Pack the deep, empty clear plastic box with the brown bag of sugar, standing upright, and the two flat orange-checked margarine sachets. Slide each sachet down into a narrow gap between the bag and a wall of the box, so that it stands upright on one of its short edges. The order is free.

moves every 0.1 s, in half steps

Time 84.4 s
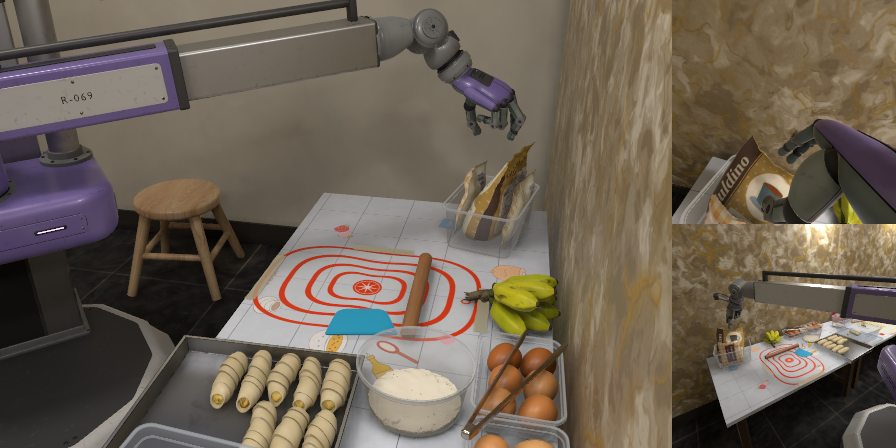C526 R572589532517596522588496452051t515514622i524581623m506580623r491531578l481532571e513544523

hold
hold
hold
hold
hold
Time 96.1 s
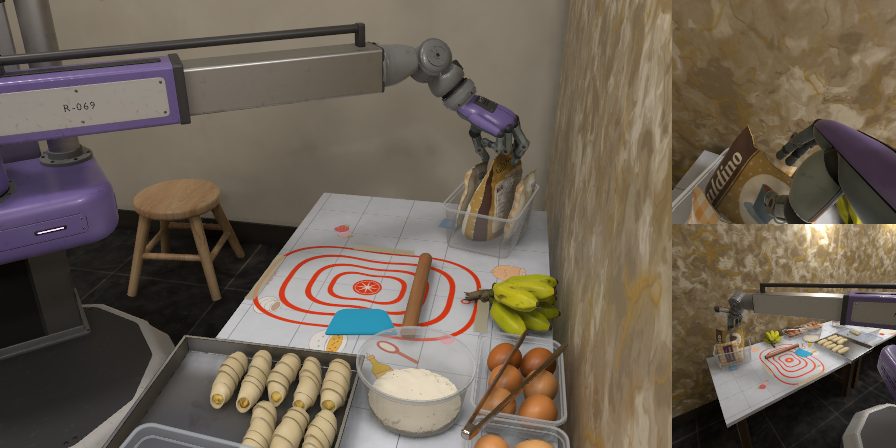C526 R575602531519597517587491452043t514519621i524576623m507578622r491531577l483531567e516556524

Ri500499500l500501504
hold
hold
R498474499
R498450499
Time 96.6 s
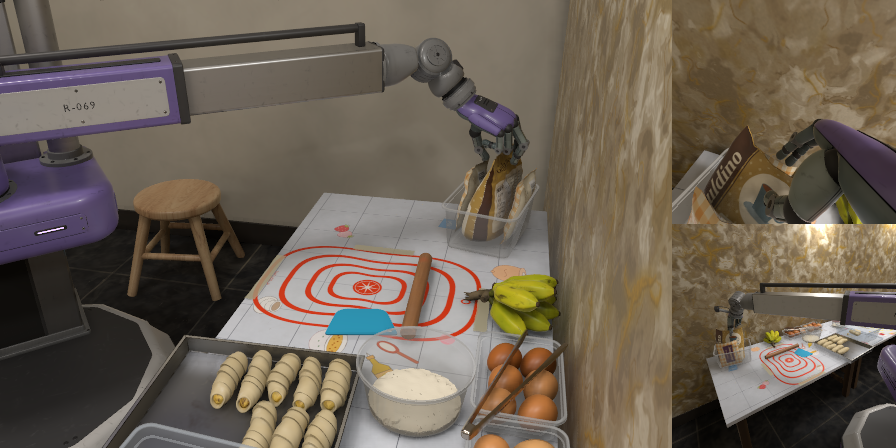C526 R575601531519597517587491452041t515519621i524575623m507576623r491532579l482532570e516555524

R498432501
R492434500t500499500i500502500m500501500
R478430496
R461428491t500497500i500503500m500503500
R447424489i500503500
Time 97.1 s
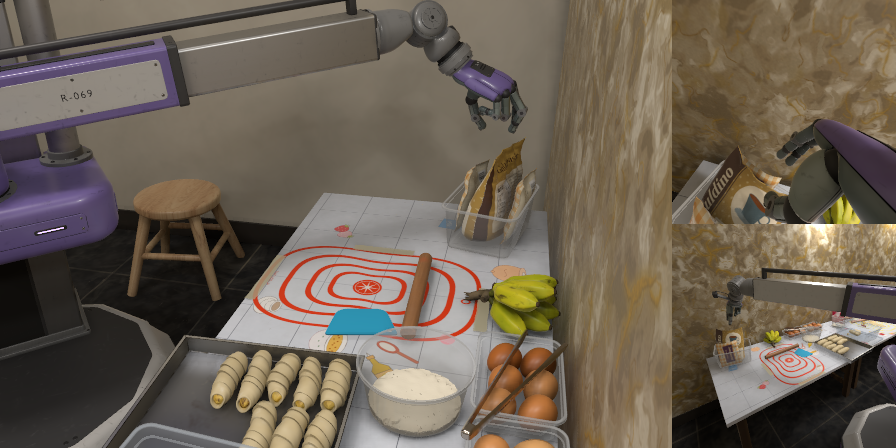C526 R572584530519597517587491452044t515518621i524577623m507577623r491532579l482532570e512541524

R441426487i500502500
R439422487t500497500i500503500m500503500
R444428486
R463454491
R483480495
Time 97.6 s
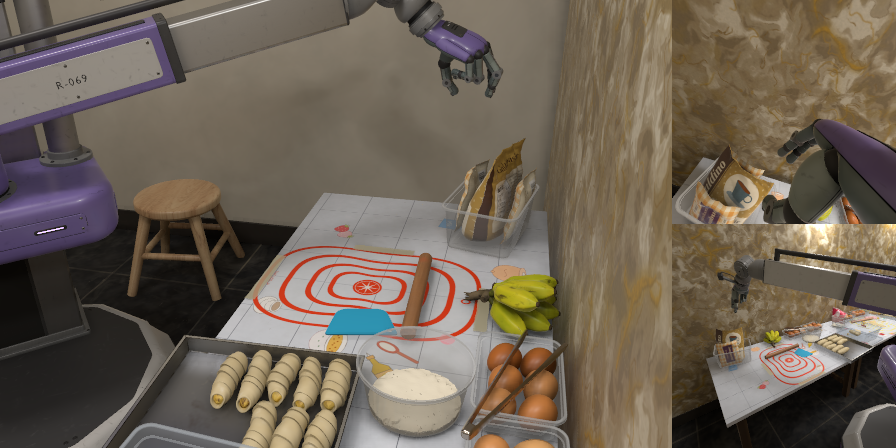C526 R558567527519597517587491452051t515515621i524580623m507581623r491532579l482532570e499527521

hold
hold
hold
hold
hold
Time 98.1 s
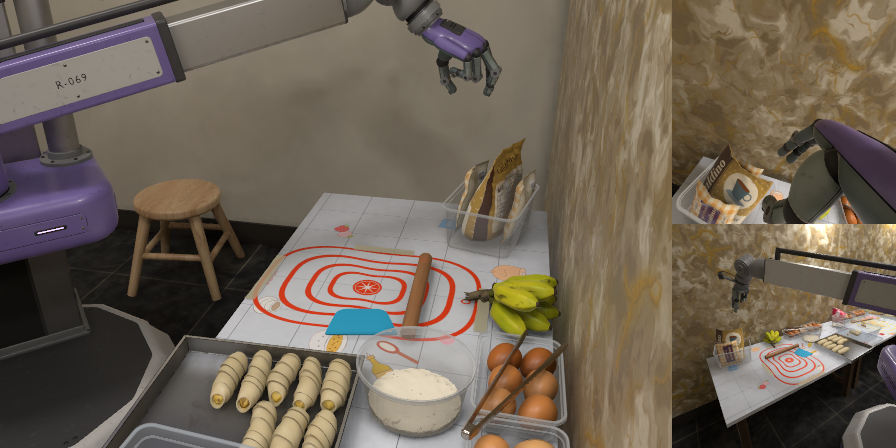C526 R558567527519597517587491452051t515515621i524581623m507581623r491532579l482532570e499527521

hold
hold
hold
hold
hold
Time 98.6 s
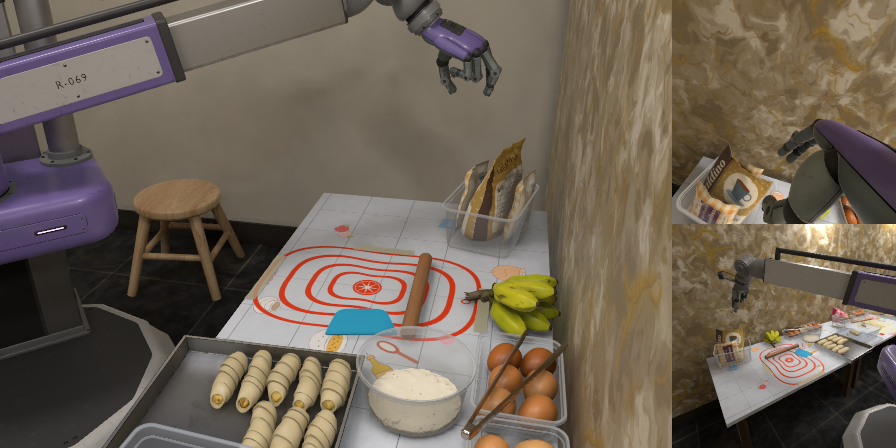C526 R558567527519597517587491452051t515515621i524581623m507581623r491532579l482532570e499527521

done
